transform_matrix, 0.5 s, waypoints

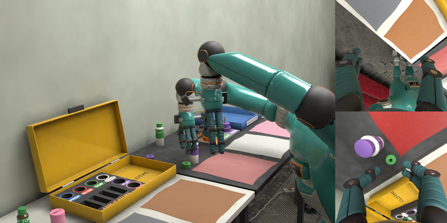R 520 -202 84, 1 0 -100, -29 96 0, 47, tips 0 -33 146, 12 32 146, -12 32 146. L 502 208 247, 0 0 -100, 0 -100 0, 126, tips 0 75 145, 12 -74 147, -12 -74 147. Base. Camera 708 1255 597, -8 -97 -24, -100 9 -3
right matrix: -0.957 -0.291 0.006 0.520 -0.291 0.957 0.002 -0.202 -0.006 0.000 -1.000 0.084; gripper: 0.047; thumb: 0.000 -0.033 0.146; index: 0.012 0.032 0.146; middle: -0.012 0.032 0.146
left matrix: 1.000 0.000 0.000 0.502 0.000 -1.000 0.000 0.208 0.000 0.000 -1.000 0.247; gripper: 0.126; thumb: 0.000 0.075 0.145; index: 0.012 -0.074 0.147; middle: -0.012 -0.074 0.147
base: 0.000 0.000 0.000

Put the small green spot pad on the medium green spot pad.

right matrix: -0.957 -0.291 0.006 0.519 -0.291 0.957 0.003 -0.204 -0.007 0.001 -1.000 0.018; index: 0.012 0.032 0.147; middle: -0.012 0.032 0.147
left matrix: 1.000 0.001 0.000 0.502 0.001 -1.000 -0.001 0.208 0.000 0.001 -1.000 0.247
